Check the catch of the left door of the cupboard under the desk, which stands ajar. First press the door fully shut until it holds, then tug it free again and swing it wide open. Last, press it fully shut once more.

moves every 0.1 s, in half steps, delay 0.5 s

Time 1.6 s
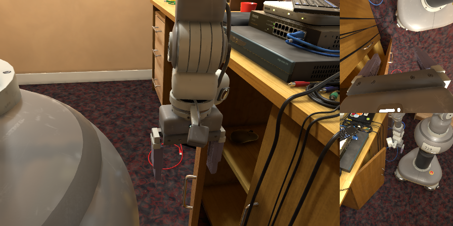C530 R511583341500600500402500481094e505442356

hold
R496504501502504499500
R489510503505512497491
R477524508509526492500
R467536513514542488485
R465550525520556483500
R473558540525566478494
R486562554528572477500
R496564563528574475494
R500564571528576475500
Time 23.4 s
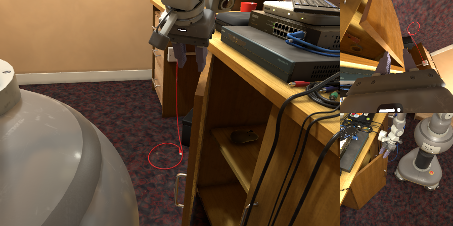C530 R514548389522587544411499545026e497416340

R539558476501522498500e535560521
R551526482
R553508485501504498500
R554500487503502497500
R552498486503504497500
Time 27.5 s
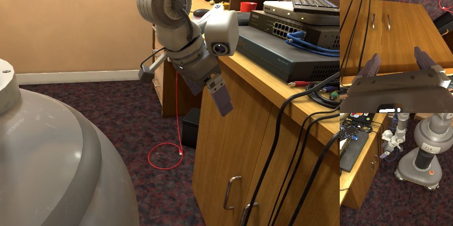C530 R527562374547585524455500590094e494428355

hold
hold
hold
hold
hold
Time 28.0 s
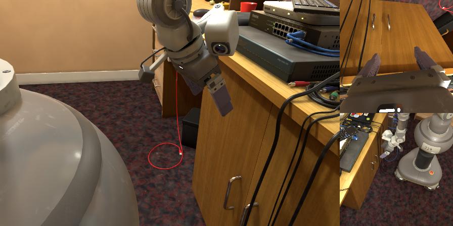C530 R527562374547585524455500589094e494428354

done
